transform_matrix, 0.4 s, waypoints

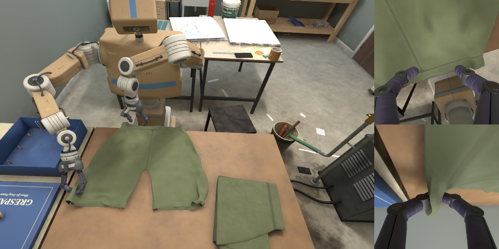R 653 -212 836, 69 15 -70, -16 99 5, 0, tips 0 -8 144, 0 8 143. L 313 -6 916, 0 0 -100, -30 -95 0, 58, tips 0 38 146, 0 -37 147. Base. Camera 936 232 1630, -66 2 -75, -2 100 4
right matrix: -0.702 -0.161 0.694 0.653 -0.079 0.986 0.148 -0.212 -0.708 0.049 -0.705 0.836; gripper: 0.000; thumb: 0.000 -0.008 0.144; index: 0.000 0.008 0.143
left matrix: 0.953 -0.303 0.004 0.313 -0.303 -0.953 -0.003 -0.006 0.005 0.002 -1.000 0.916; gripper: 0.058; thumb: 0.000 0.038 0.146; index: 0.000 -0.037 0.147
base: 0.000 0.000 0.000

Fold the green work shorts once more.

right matrix: -0.702 -0.160 0.694 0.653 -0.079 0.986 0.148 -0.212 -0.708 0.049 -0.705 0.835; thumb: 0.000 0.013 0.132; index: 0.000 -0.020 0.126
left matrix: 0.954 -0.299 -0.001 0.313 -0.299 -0.954 -0.002 -0.006 -0.001 0.002 -1.000 0.916
base: 0.000 0.001 0.000
